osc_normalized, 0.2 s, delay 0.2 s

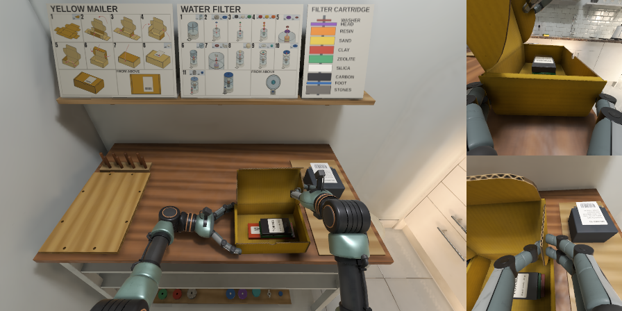R 565 -219 1035, 79 6 -61, 6 -100 -2, 0, tips 0 -7 145, 12 8 147, -12 8 146. L 511 -16 902, -1 -98 -19, -100 1 0, 126, tips 0 81 141, 12 -84 139, -12 -83 140. Base. Head 0 41. Camera 137 3 1563, 75 0 -66, 0 -100 0

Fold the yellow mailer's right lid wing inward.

[-0.046, -0.069, -0.015, 0.056, -0.115, 0.251, 0.97, 0.000, -0.019, 0.005, 0.000, 0.019, 0.004, 0.000, 0.025, 0.005, -0.001, -0.009, 0.000, 0.000, 0.000, 0.000, -1.00, 0.000, 0.000, 0.000, 0.000, 0.000, 0.000, 0.000, 0.000, 0.000, 0.000, 0.000, 0.000, 0.000, 0.000]
